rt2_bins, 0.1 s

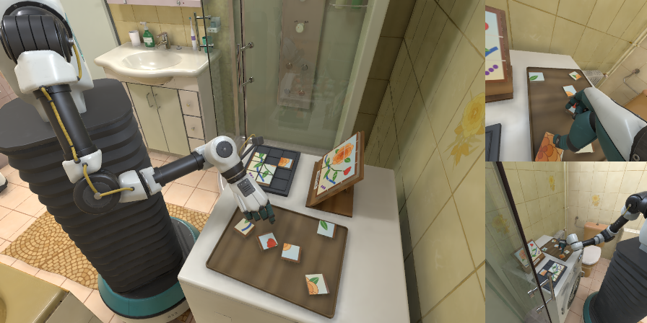R 377 -484 53, 29 -3 -96, 0 -100 3, 38, tips 15 10 125, 15 83 125, 7 43 74, -10 41 66, -21 39 59. Base. Camera 108 -892 674, 34 67 -66, 88 -48 -4

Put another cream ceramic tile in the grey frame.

0 121 114 124 130 129 117 155 128 128 128 128 128 128 128 128 128 128 128 128 128 128 128 128 128 128
